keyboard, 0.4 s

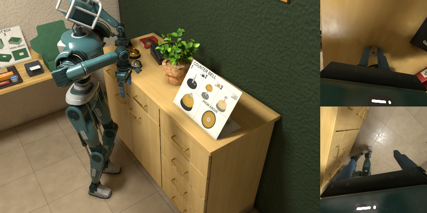R -202 943 1376, 0 100 0, -20 0 -98, 110. L -326 1211 2282, 2 100 -1, 71 -1 71, 24. Base. Camera 1223, -2 61 79, 100 3 0

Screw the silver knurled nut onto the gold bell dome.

L> d2 r27 s2 x24
